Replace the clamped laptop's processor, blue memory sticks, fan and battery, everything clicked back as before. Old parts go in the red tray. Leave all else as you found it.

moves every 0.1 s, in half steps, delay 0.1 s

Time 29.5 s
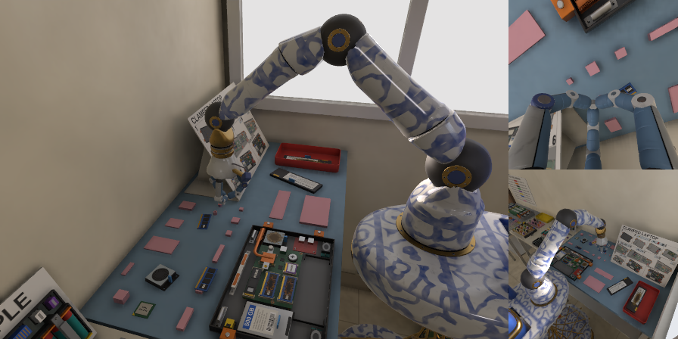C529 R478628442502600505403503475008t500488632i511506632m490506633e542520420

R474542550
R485530526
hold
Rt500502499i496498498m503499499
Rt500501499i497498498m502499499
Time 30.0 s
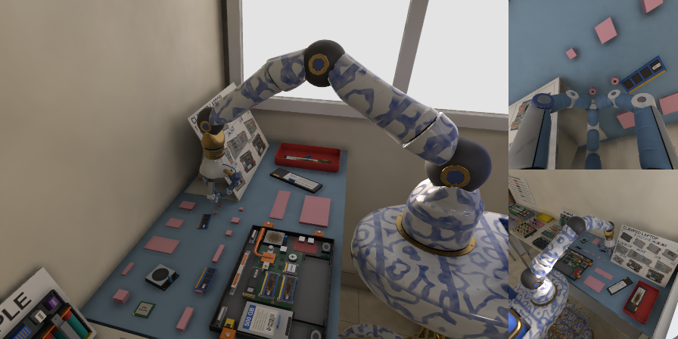C529 R473635453502600506403504475008t500488632i511506632m490506633e537530425

R500500500
hold
R503508500i497499498
R503522500
R504528502
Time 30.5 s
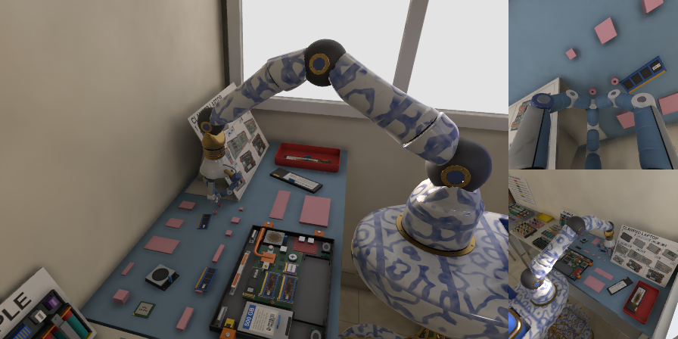C529 R473636453502600506403503475008t500487632i511506632m490506633e537530425

R503522500
R501514502
R500512500
R500508500
R500504500
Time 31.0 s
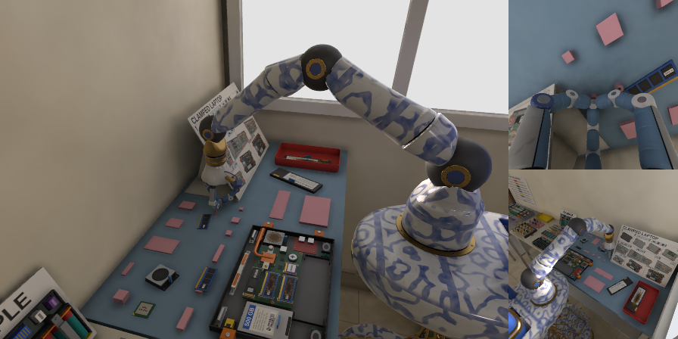C529 R473641453502600506403503475008t500487632i511506632m490506633e535533426

hold
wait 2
R500502500
R500504500
R500504500
hold
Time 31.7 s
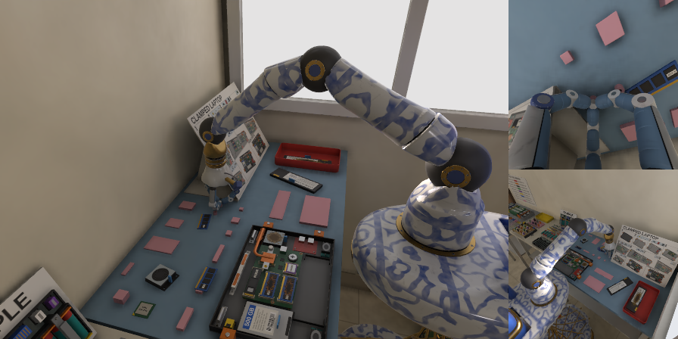C529 R473642453502600506403503475008t500487632i511506632m490506633e535534426

hold
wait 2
Ri499499499m501499499
Rt500500501i499500500m501500500
Rt500499500i501501500m499501500
Rt500498500i501501500m498501500
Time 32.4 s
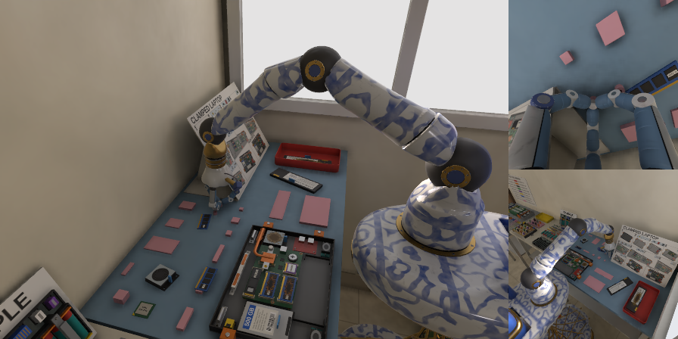C529 R473642453502600506403503474009t500487633i511506632m489506633e535534426

Rt500497500i502501500m498501500
Rt500497500i503501500m497502500
Rt500497500i503502500m496502500
Rm497502500
Ri501501501
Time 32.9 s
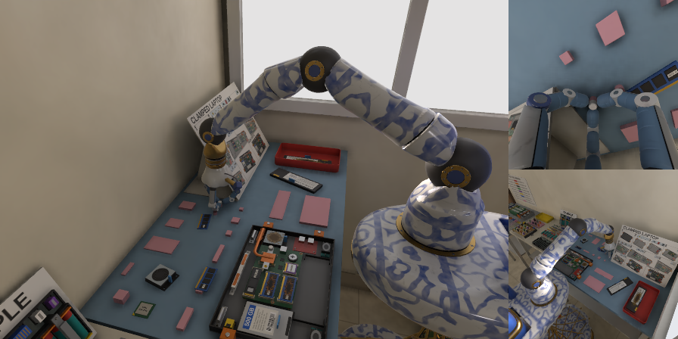C529 R473643453502600506403503474017t500483632i514508632m485508633e535534426

Ri501501501
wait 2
R502478499501504502500
R505454493501510502500
R520438471498526501500
R540438444497544503500
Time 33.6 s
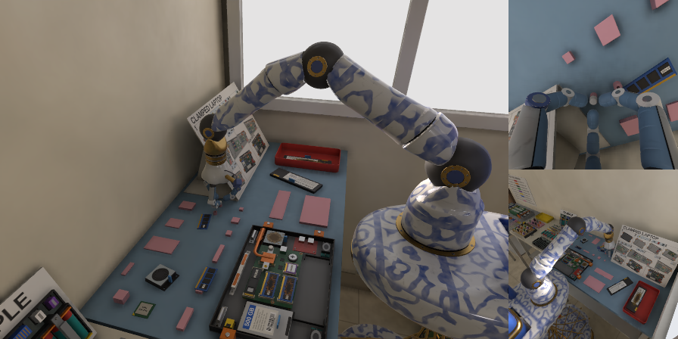C529 R474636452501600507402503480020t500482632i515509633m484509633e538527423

R555452421497552503500
R564470408497552503500
R569486402496548501500
R571494400496546501500
R569500402497546500500
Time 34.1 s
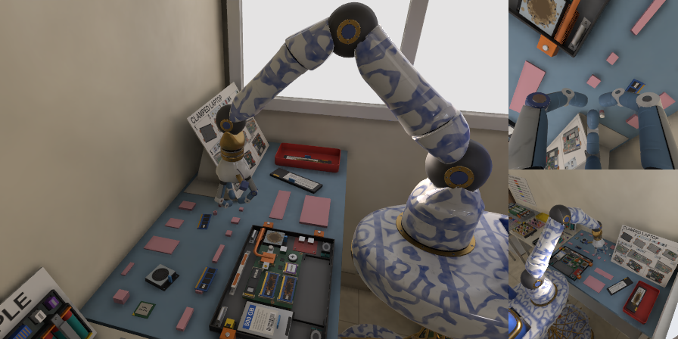C529 R489627430500600504403499524020t500482632i515509633m484509633e548509409

R569504404496546498500
R566510407494544499500
R559516415496544501500
R548528432497542500500
R535538451497536500500
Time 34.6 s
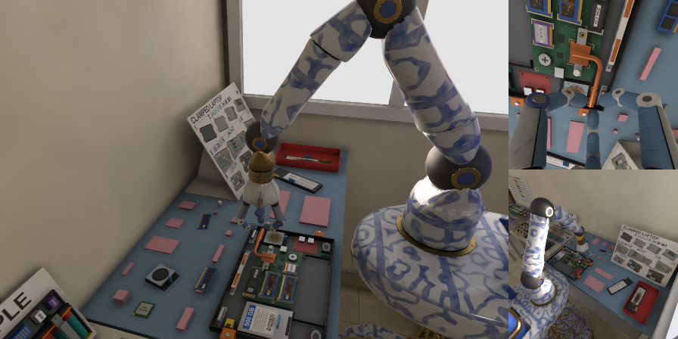C529 R506630406499600501421499561020t500482632i515509633m484509633e554502396

R520528473497520500500
hold
R502500499499500498500
hold
hold
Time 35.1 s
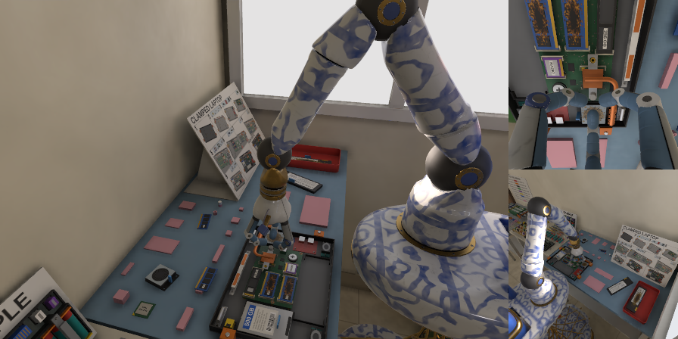C529 R510635401500600500430500571020t500482632i515509633m484509633e552503394

R498512501
R500524503
R498526501
R500520500
R500510500
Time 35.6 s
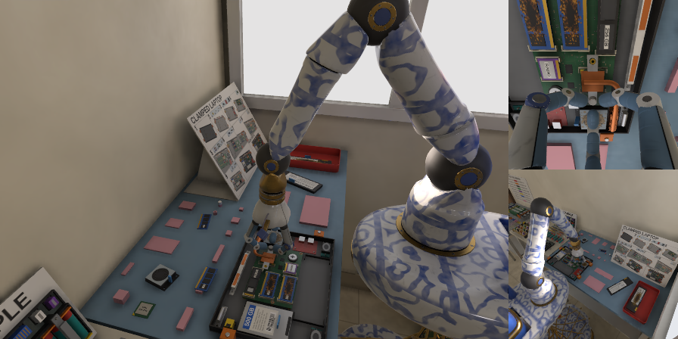C529 R510639401500600500429500571020t500482632i515509633m484509633e549505395

hold
hold
R500500500t500503500i498499500m503499499
Rt500505500i496497500m505497499
Ri496497500
Rt500504500i495497500m504498500
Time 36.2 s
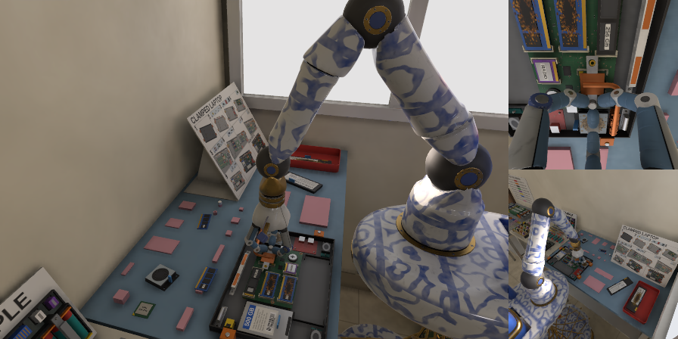C529 R510640401500600500429500571012t500486633i512507633m488507632e548506395

Rt500499500i495498500m504498500
Ri495498500m500501500
Rt500502499i498499498m502499499
Rt500504498i497498496m504498497
Rt500503499i498499497m503498498
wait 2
R500504500
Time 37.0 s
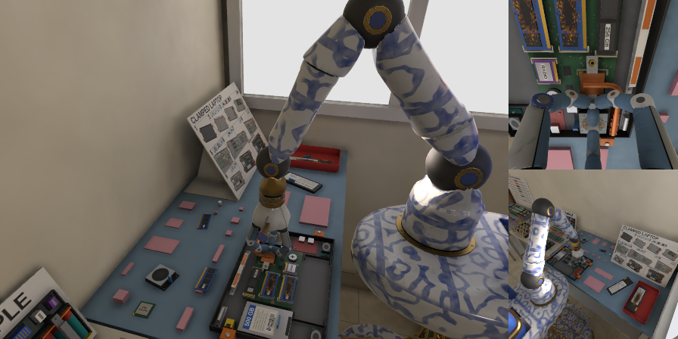C529 R510640401500600500429500571008t500487632i510505632m489506632e548506395

R500508500
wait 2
Rt500504498i494497497m506497497
Rt500511493i486493489m514492489
Rt500517487i478488479m522487479
R500502500t500520484i475486474m525485473
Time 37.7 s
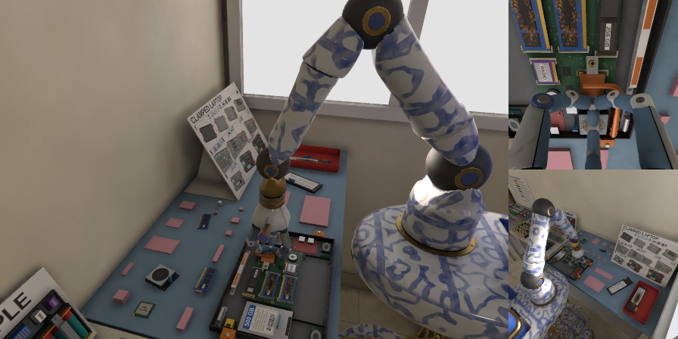C529 R510641401500600500429500571006t500489631i509505631m490506631e548506395

R500490500
R501480502m526486473
R501480502
Rt500518485
R500498500
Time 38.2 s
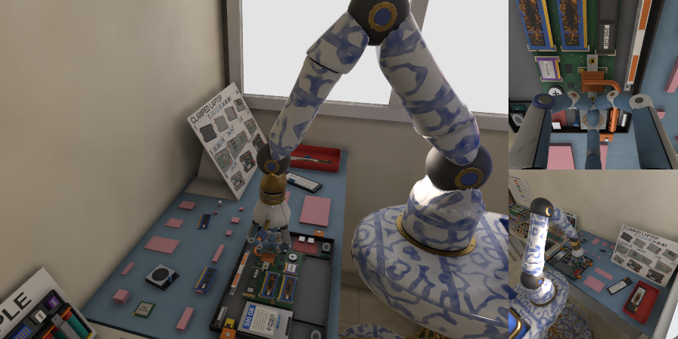C529 R510638401500600500429500571005t500490631i509505632m490506632e550505395

hold
R500496500t500517487i477487477m525487475
R497478503500494500500t500513490i480489482m521489480
R489462509500486500500t500510493i485492487m518491485
R471458531500472500500t500506496i489494492m513494490
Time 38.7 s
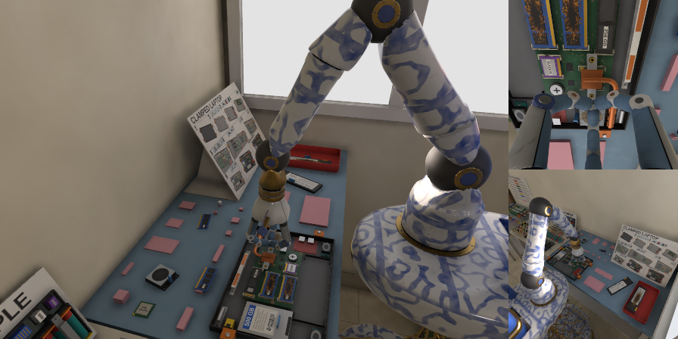C529 R509635402500600500427500569005t500490631i509505632m490506632e551504395

R449464555500458500500t500505497i491496494m511495492
R435478569500452500500t500504498i493497496m509496494
R430488573500452500500t500504498i494497496m508497494
R429494574500454500500t500503498i495498497m507497495
R429498574501456502500m506497496
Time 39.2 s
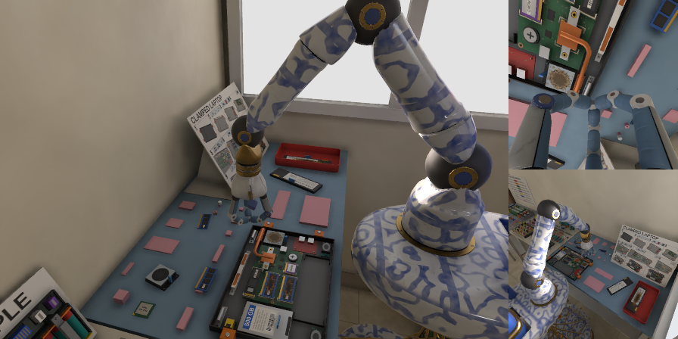C529 R492628419501600500405501532007t500488632i509506633m490507632e548508407

R430502573501458502500i495498497
R433506570500458503500t500502498i496499497
R435510569500456503500m505498497
R438516566501454502500i496499498
R449528552501458502500t500502499
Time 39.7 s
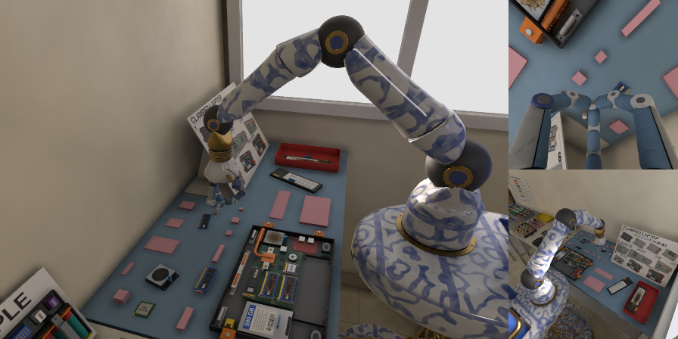C529 R476629436501600500400501496007t500488632i510506632m490507632e541519417

R465538536501464502500i495498498
R482526520501478502500i495498497
hold
R499500498
hold
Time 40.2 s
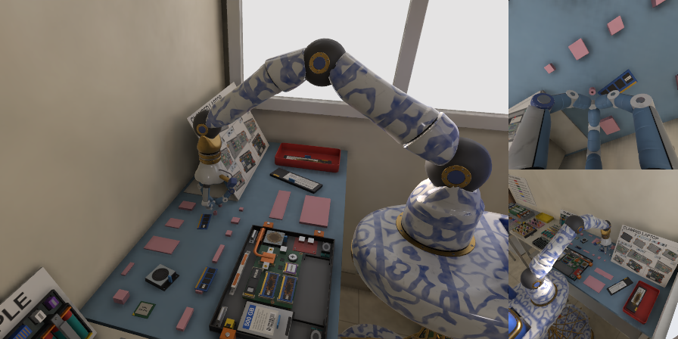C529 R470635443500600500403500475007t500488632i510506633m490507632e536530423

hold
hold
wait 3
R503514497
R504526499
R503526500500498500500
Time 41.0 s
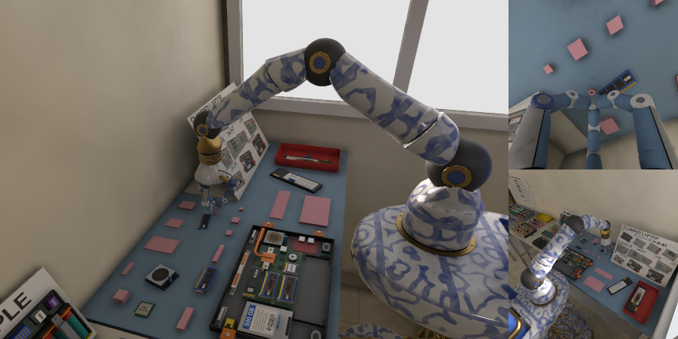C529 R470636443500600500403500475007t500488632i510506633m490507632e536530423

R503520500
R502514499i496499498
R500510500
R500506500
hold
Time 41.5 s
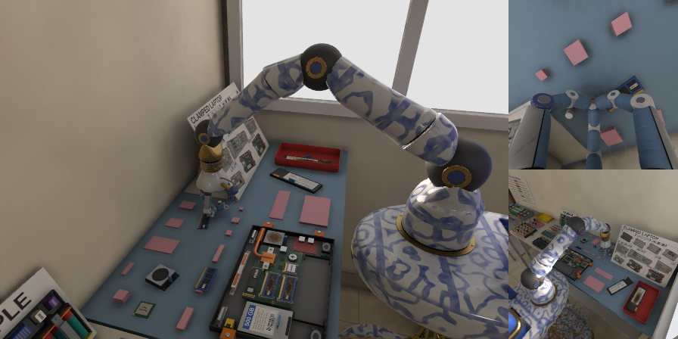C529 R470642443500600500403500474008t500488632i510506633m490507632e535532424

hold
hold
R500502500
R500504500
hold
hold
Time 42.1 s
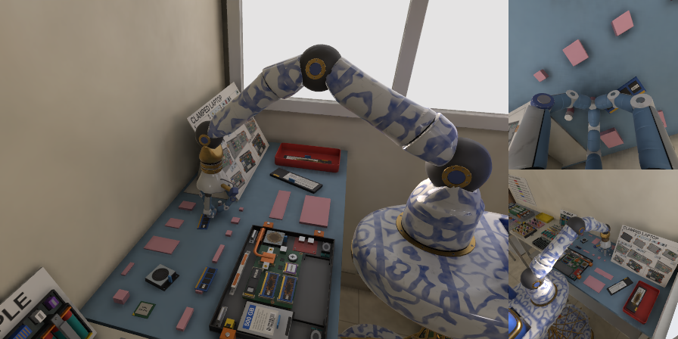C529 R470642443500600500403500474008t500488632i510506633m490507632e534533424

R500500500
hold
Rm503498498
Rt500501499i499500499m501499499
Rt500499500i501500500m500501500
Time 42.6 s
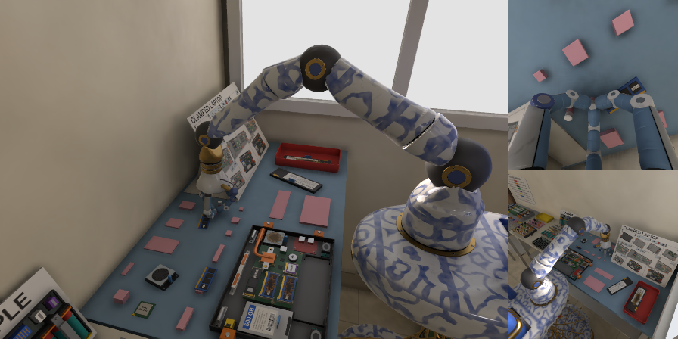C529 R470642443500600500403500474008t500488632i510506633m490507632e534533424

Rt500498500i501501500m499501500
Rt500498500i502501500m499501500
Rt500497500i502502500m498501500
Rt500497500i503502500m497502500
Ri504502500m497501500
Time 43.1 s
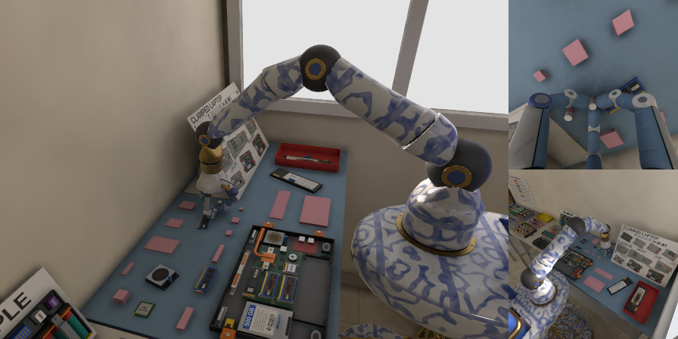C529 R470643443500600500403500474013t500485632i512507633m488508632e534533424

hold
Rt500499500m498500500
hold
Rt500499501
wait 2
R510468490500510500500t500495500i505503500m495502500e516472497
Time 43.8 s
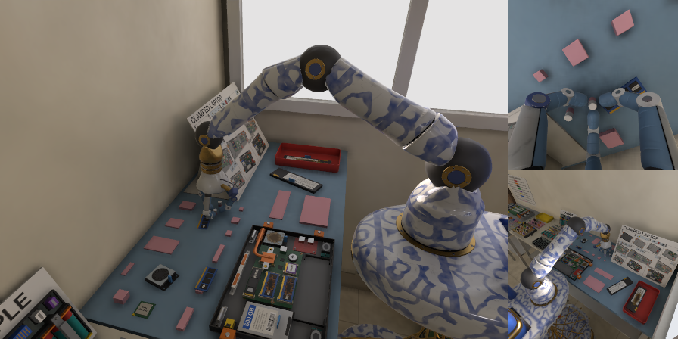C529 R470642443500600500403500474020t500482633i516509633m485509632e534533424

R521436472500518500500t500489500i510505500m490505500
R542430444500524500500t500490500i509505500
R560446419499528498500
R572466405499528498500
R578482400499526498500
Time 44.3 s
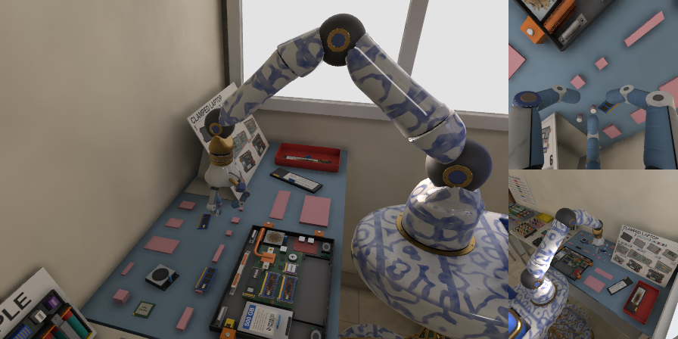C529 R480629429500600500400500493041t500471633i525514633m475514632e542518417

R578494400499524498500
R576502401499524498500
R573510403499524498500
R568516410499522498500
R557528427499520498500
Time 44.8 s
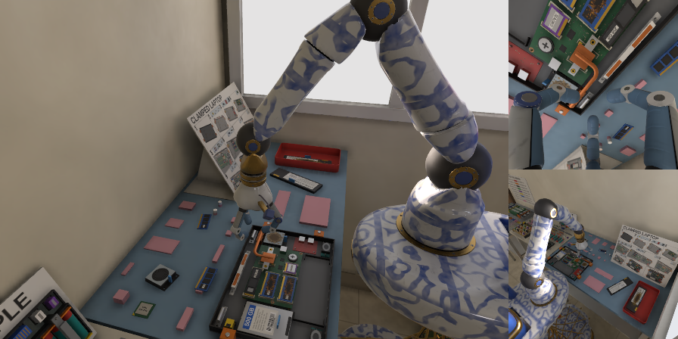C529 R502630401499600501402499518042t500471633i525515633m475514632e553503399

R542538447499518498500
R521528472499512498500
hold
hold
hold
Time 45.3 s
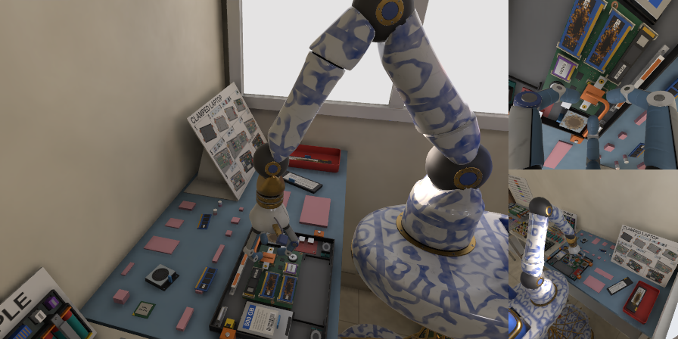C529 R508635394500600500404500526042t500471633i525515633m475514632e551503395

hold
hold
R500514500
R500528500
R500528500
R500520500
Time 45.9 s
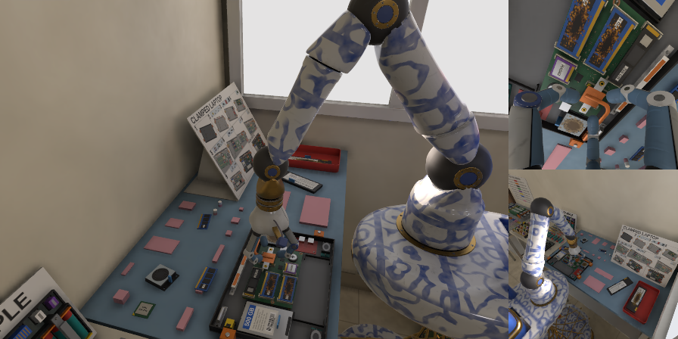C529 R508638394500600500403500526042t500471633i525515633m475514632e549505395

R502512499
hold
hold
hold
Rt500507500i495497500m504498500
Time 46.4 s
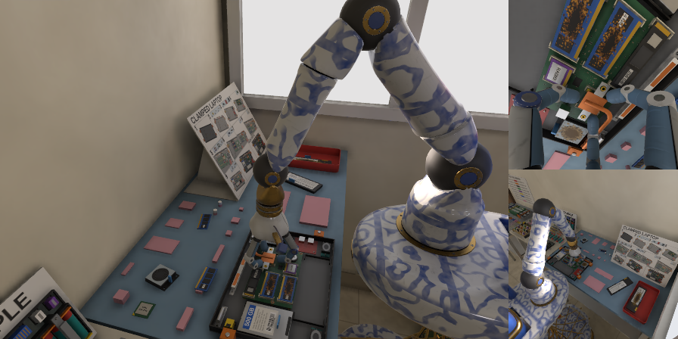C529 R508641394500600500403500526042t500471633i525515633m475514632e547507395

hold
Ri495497500m504498500
Rt500503500i495497500m504498500
Rt500498500i499500500m501500500
Rt500501498i495498497m504498498
Ri495497496m505497497
hold
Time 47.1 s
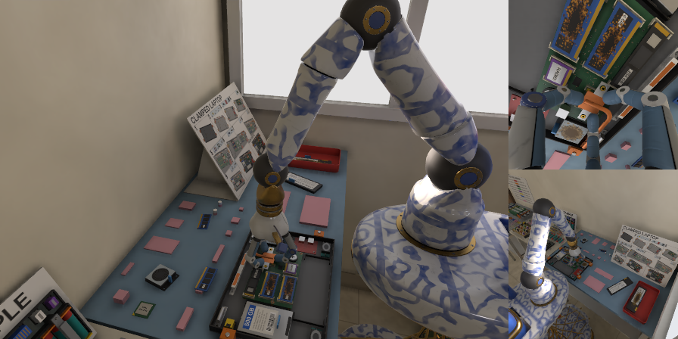C529 R508641394500600500403500526031t500477632i520511633m478512632e547507395

hold
R500488500
R500476500
R500464500i496498498m505499498
R500458500
R501470502
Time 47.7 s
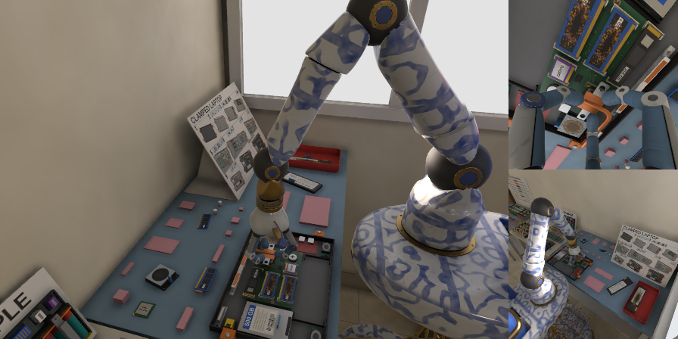C529 R508635394500600500403500526031t500477632i520511632m478512633e552503395

Ri496499499
hold
hold
R477484503501500502500
R452472508503500503500
